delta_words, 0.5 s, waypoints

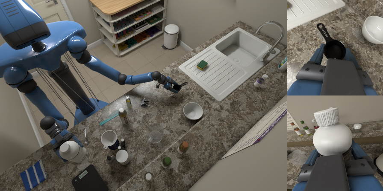R -406 855 177, 72 18 -67, -68 0 -73, 90. L 227 1140 754, 76 64 -12, -16 1 -99, 67. Base. Camera 1215, -4 86 52, 100 4 0

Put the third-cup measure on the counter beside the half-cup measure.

R up 120 away 1 tipaway 0 close 6 L up 119 away 1 tipaway 0 close 1 B500500500
